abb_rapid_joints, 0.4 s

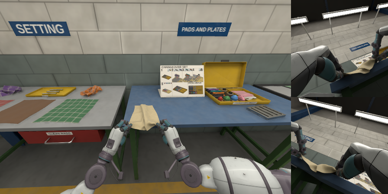R joints 91 56 -98 124 -74 -66 124, 687 -84 870, 90 37 -23, 21 8 97, 0, tips 19 48 154, 30 63 155, 5 64 154. L joints 31 31 -22 124 -94 -15 119, 683 101 868, 90 -37 -22, -21 7 -97, 0, tips 20 -50 154, 30 -63 155, 5 -64 155. Torso joints 323. Base. Camera 258 0 1300, 88 0 -48, 0 -100 0
T_ROB_R: MoveAbsJ [90.6,56.0,-97.8,123.8,-74.1,-66.0,124.4], vmax, fine, tool0;
T_ROB_R: g_MoveTo 0.0;
T_ROB_R: Set_thumb [18.7,48.2,153.9];
T_ROB_R: Set_index [29.6,63.5,155.1];
T_ROB_R: Set_middle [5.4,64.3,154.4];
T_ROB_L: MoveAbsJ [31.3,30.9,-22.0,124.1,-94.5,-15.1,119.0], vmax, fine, tool0;
T_ROB_L: g_MoveTo 0.0;
T_ROB_L: Set_thumb [20.1,-49.7,153.6];
T_ROB_L: Set_index [30.3,-62.9,155.0];
T_ROB_L: Set_middle [5.4,-63.9,154.6];
Set_torso [323.0];
Set_base [0.0,0.0,0.0];

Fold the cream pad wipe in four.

T_ROB_R: MoveAbsJ [93.7,58.2,-97.0,128.0,-65.1,-63.0,121.3], vmax, fine, tool0;
T_ROB_R: Set_thumb [22.4,63.3,149.0];
T_ROB_R: Set_index [29.5,52.7,151.3];
T_ROB_R: Set_middle [6.3,62.1,152.9];
T_ROB_L: MoveAbsJ [34.8,35.5,-24.0,128.0,-63.9,-18.9,94.5], vmax, fine, tool0;
T_ROB_L: Set_thumb [23.1,-64.6,148.6];
T_ROB_L: Set_index [29.4,-51.8,151.0];
T_ROB_L: Set_middle [6.4,-59.9,152.6];
Set_base [0.0,-0.2,0.0];
